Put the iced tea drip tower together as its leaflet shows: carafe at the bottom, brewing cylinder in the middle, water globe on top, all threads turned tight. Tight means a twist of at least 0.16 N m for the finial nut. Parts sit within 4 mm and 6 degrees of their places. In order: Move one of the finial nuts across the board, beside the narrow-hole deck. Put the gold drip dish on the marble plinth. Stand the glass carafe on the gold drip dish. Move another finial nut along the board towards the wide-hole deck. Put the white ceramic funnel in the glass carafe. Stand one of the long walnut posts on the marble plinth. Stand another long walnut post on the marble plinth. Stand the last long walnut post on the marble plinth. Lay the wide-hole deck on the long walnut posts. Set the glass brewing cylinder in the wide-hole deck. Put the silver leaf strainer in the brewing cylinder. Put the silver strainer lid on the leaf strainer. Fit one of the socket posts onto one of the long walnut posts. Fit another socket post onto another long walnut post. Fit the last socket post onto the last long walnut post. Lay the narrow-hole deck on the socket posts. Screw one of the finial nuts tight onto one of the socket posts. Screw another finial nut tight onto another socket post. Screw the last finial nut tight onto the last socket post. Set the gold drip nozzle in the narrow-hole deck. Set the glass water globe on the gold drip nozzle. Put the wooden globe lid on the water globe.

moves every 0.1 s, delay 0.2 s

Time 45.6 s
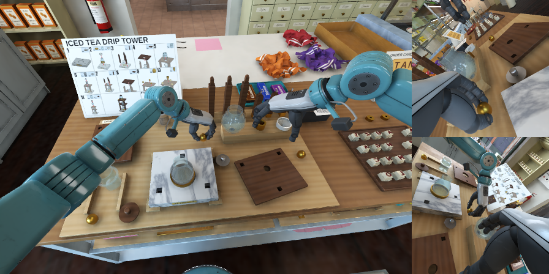C551 R548595332500600500417500557088t515496624i524599625m506599625e622558274 L494623352503600501407503465020t515471624i524436625m507436624e431580285

L446492500
L444498499500500500500
L446502500
L451507500
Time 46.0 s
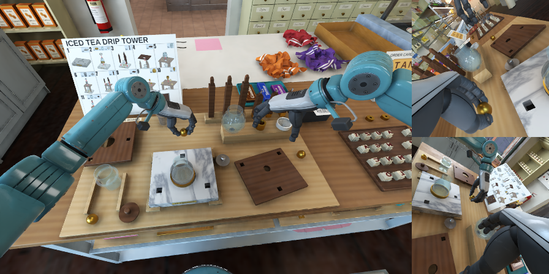C551 R548595332500600500417500557088t515496624i524599625m506599625e622558274 L475619352503600501407504465020t515471624i524436625m507436624e417580282

L457512500
L468518500
L479521500
L490521500
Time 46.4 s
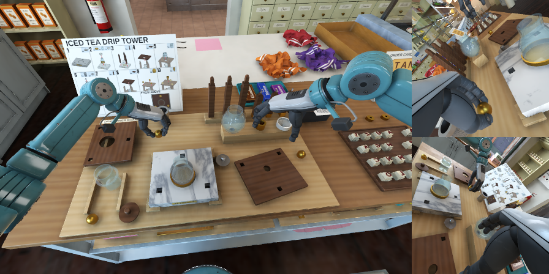C551 R548595332500600500417500557088t515496624i524599625m506599625e622558274 L455623352503600501407504465020t515471624i524436625m507436624e409580278

L496518500
L500510500
hold
L500500500
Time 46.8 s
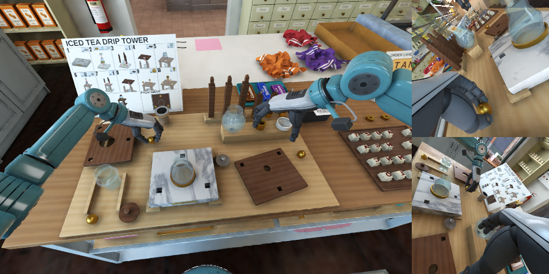C551 R548595332500600500418500557088t515496624i524599625m506599625e622558274 L451632352503600501407504465020t515471624i524436625m507436624e410582277

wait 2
L500501500
L500503500
L500504500
L500503500t500489497m499505499
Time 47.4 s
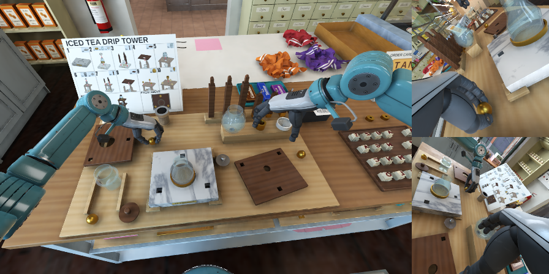C551 R548595332500600500417500557088t515496624i524599625m506599625e622558274 L451632352503600501407503465020t515471624i524436625m507436624e411582277

L500502500
L500502500
L500502500
hold
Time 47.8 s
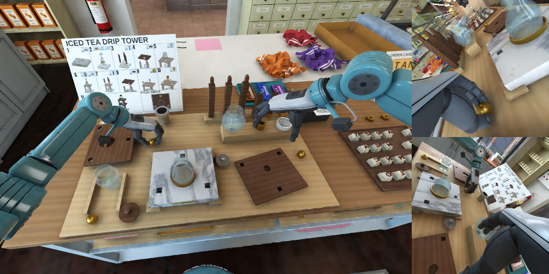C551 R548595332500600500417500557088t515496624i524599625m506599625e622558274 L451634352503600501407503464019t515470624i524436625m506436625e411582277

L500501500
L500502500
hold
L500500500
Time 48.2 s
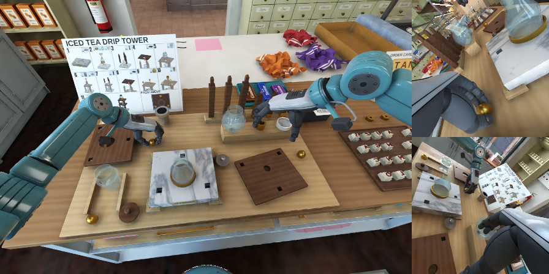C551 R548594332500600500417500557088t515496624i524599625m506599625e622558274 L451634352503600501407503464019t515470624i523436625m506436625e411582277

hold
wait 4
R505501506500503500500t500504500i499496500m500496500 Lt500493499i500504499m500503499
R511503514500507500500t500505500i499495500m500495500 Lt500498500i500501500m500501500
R518506524500514500500t500505500i500496500m500495500 Lt500501500i500499500m500499500
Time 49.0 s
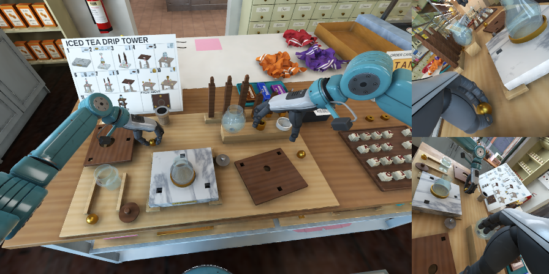C551 R548595332500600500418500557087t515496624i524598625m506598625e622558274 L451634352503600501407503465019t515470624i524436625m506436625e411582277

R524508531500520500500t500505500i500496500m500495500 Lt500501500i500498500m500498500
R528510536500525500500i500496500m500495500 Lt500502500i500498500m500498500
R529512537500528500500t500505500i500498500m500498500 Lt500503500i500497500m500498500
R528514535501528500500t500501500i500499500m500499500 L500500500t500508500i500493500m500493500
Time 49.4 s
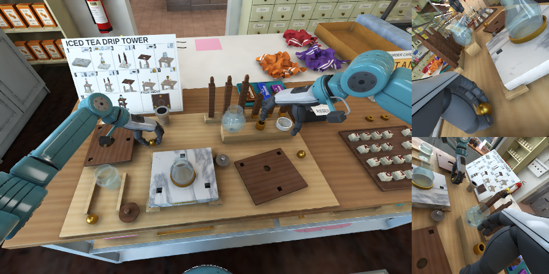C551 R557597343500600499433501574074t515502624i524592626m506592625e621559274 L451634352503600501407503465023t514472624i524434625m506434625e411582277

R526516532501526499500t500504500i500498500m500497500 L500499500t501510500i500493500
R522518528501523499500t500499500i500499500m500499500 L500493500t501509500
R519520524501520499500i500499500 L500485500t501503500
R513522518501516500500m500501500 L499476500t500499500
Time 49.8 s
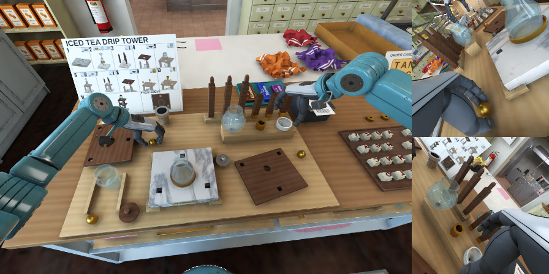C551 R568603358500600499467501594068t515506624i524590625m506589625e618562277 L451634352503600501407503465038t515480624i524428625m506427626e411582277

R508523512500512500500 L498470498
R504522506500507499500 L494469494
R501517502501503499500 L488471489
R500510500501501500500 L482473483499500501500
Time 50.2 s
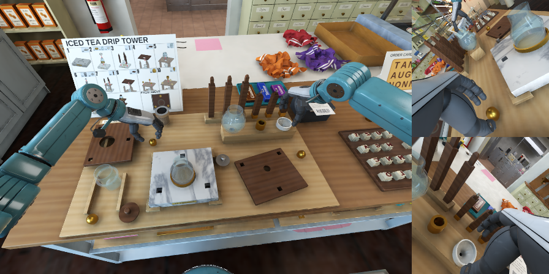C551 R573613365500600499488501599070t515504624i524589625m506589625e615566279 L450623351503600501407503465039t515481624i524427625m506426626e406579276

L476473477
L469472471
L464472466
L461474463499500501500
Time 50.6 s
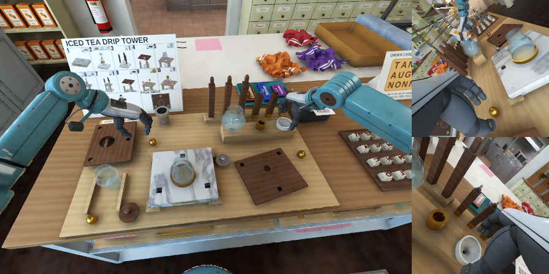C551 R574617365500600500490500599070t515504624i524589625m506589625e614568278 L440609341502600501407502464039t515480624i524426625m506426626e395577269

L460475462
L463478465499500501500
L468482470
L476487479
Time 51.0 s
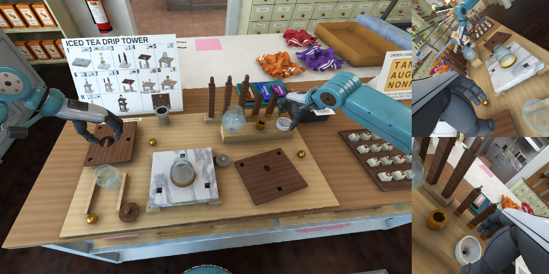C551 R574616365500600500490500599070t515504624i524589625m506589625e614568278 L423598326500600501407501464039t515480624i524426625m506426626e381572255

L485492486
L493496493
hold
hold
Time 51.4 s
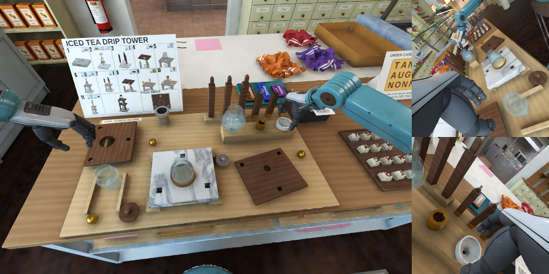C551 R574616365500600500490500599070t515504624i524589625m506589625e614568278 L416594319500600501407501464039t515480624i524426625m506426626e376569248

hold
R500503500
R500506500
R500510499
